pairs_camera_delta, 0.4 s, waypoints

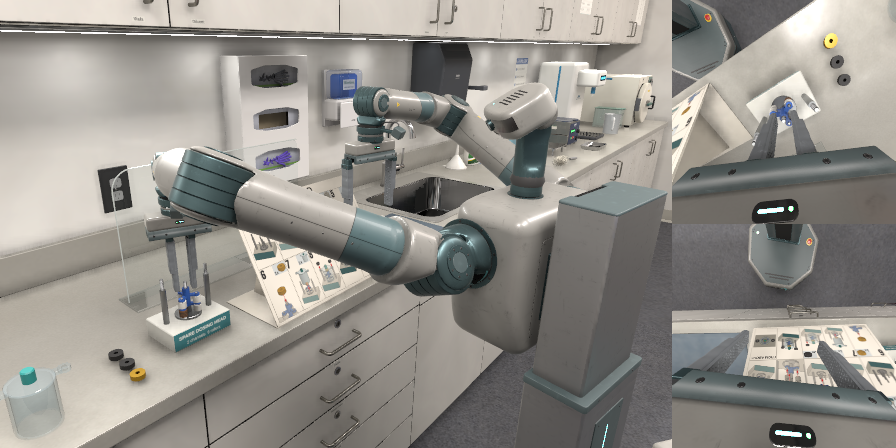R 85 -48 1266, 0 94 34, -78 21 -59, 128. L -335 131 1093, 0 94 33, -89 15 -43, 25. Base. Camera 615, 0 -94 -34

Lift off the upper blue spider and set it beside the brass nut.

R: position x=+0 y=+0 z=+0 rotation rx=+0.0 ry=+0.0 rz=+0.1 | L: position x=+0 y=+11 z=+4 rotation rx=+0.3 ry=+0.1 rz=-0.4 grip=-16
